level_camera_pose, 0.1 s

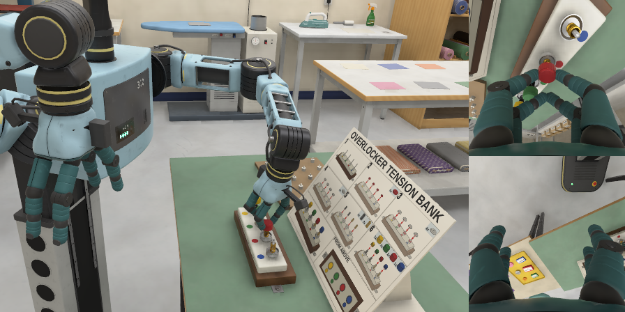R -191 312 481, 0 100 0, 28 0 96, 112, tips 19 -66 131, 19 66 131, -19 66 131, -19 -66 131. L 93 560 833, -17 97 19, -75 0 -66, 18, tips 18 17 130, 19 -17 131, -19 -5 126, -19 5 126. Base. Camera 660, 2 44 90, 100 -5 0
R452578370500600500528500596112t500500500i500500500m500500500r500500500 L523640458483597519425500434018t500500500i500500500m500500500r500500500 B500500500

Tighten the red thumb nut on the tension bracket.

L526640459499597526400500496003t500480492i500530484m500515490r500484491
